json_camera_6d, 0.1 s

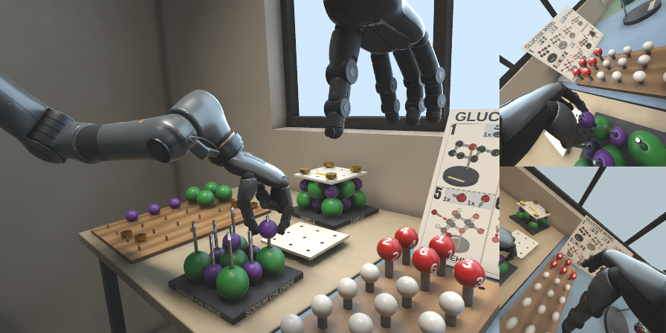R 129 -51 378, 7 98 20, 80 -18 57, 96, tips 17 -13 122, 29 106 123, 6 107 125, -18 107 121. L 31 101 615, 7 98 20, -99 9 -8, 15, tips 17 -24 123, 25 -67 125, 6 -45 64, -14 -43 57. Base. Camera 329, -8 -98 -20
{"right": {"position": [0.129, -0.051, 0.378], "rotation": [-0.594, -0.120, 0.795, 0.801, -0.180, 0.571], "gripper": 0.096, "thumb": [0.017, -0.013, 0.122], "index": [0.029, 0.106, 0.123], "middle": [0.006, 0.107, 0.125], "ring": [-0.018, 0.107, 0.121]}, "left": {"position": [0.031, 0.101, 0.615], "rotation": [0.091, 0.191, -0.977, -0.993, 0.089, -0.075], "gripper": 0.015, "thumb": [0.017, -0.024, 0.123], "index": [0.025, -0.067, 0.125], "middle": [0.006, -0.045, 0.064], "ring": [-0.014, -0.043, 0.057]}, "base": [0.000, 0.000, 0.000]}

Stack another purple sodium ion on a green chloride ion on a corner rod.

{"right": {"position": [0.129, -0.051, 0.377], "rotation": [-0.594, -0.120, 0.795, 0.801, -0.181, 0.571], "gripper": 0.096, "thumb": [0.017, -0.013, 0.122], "index": [0.029, 0.106, 0.124], "middle": [0.006, 0.107, 0.125], "ring": [-0.018, 0.107, 0.121]}, "left": {"position": [0.032, 0.116, 0.618], "rotation": [0.092, 0.191, -0.977, -0.993, 0.091, -0.075], "gripper": 0.015, "thumb": [0.017, -0.023, 0.123], "index": [0.025, -0.068, 0.125], "middle": [0.006, -0.045, 0.064], "ring": [-0.014, -0.043, 0.057]}, "base": [0.000, 0.000, 0.000]}
